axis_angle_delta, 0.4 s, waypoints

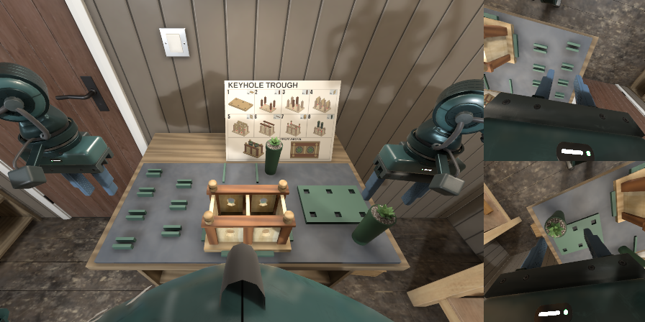R 352 -311 208, -2 0 -100, 14 99 0, 72. L 354 295 230, 0 -1 -100, 0 100 -1, 39. Base. Head 0 45. Camera 110 0 555, 71 0 -71, 0 -100 0

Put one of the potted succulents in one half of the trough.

right position: -0.7 -2.1 -2.1; rotation: -0.01 -0.21 0.98 7.7
left position: 0.0 0.0 0.0
base: 0.0 0.0 0.0
